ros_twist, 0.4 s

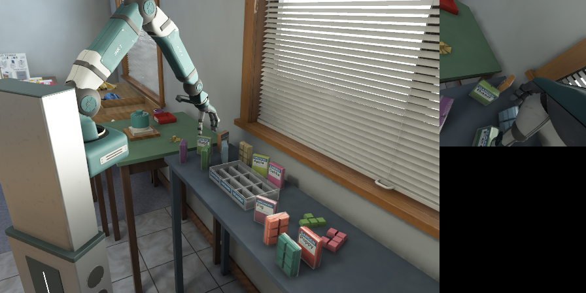R 602 -142 156, -7 -4 -100, 98 -21 -6, 77, tips 15 -6 124, 21 88 125, 4 86 125. Base. Camera -582 -727 643, 84 37 -39, 41 -91 2

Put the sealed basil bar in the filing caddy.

twist: {linear: {x: 0.123, y: 0.086, z: -0.039}, angular: {x: 0.04, y: 0.53, z: 0.31}}
gripper: {position: 0.051}
thumb: {thumb_x: 0.000, thumb_y: 0.033, thumb_z: 0.001}
index: {index_x: 0.000, index_y: -0.022, index_z: 0.000}
middle: {middle_x: 0.000, middle_y: -0.020, middle_z: 0.000}
cmd_vel: {linear: {x: 0.000, y: 0.000}, angular: {z: 0.000}}
